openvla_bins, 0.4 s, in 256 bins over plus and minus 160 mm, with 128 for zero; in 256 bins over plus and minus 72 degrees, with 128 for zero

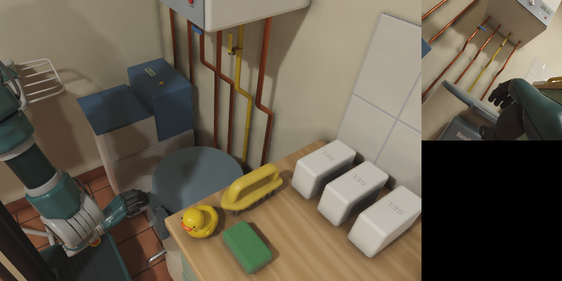R -238 207 1046, 68 3 73, 42 -83 -36, 47, tips 15 16 124, 21 78 125, 4 78 125, -12 78 121, -27 80 109. Camera 1480, 0 -74 -68

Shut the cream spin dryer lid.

111 111 96 119 123 140 185 128 119 128 128 137 128 128 137 128 128 138 128 128 137 127
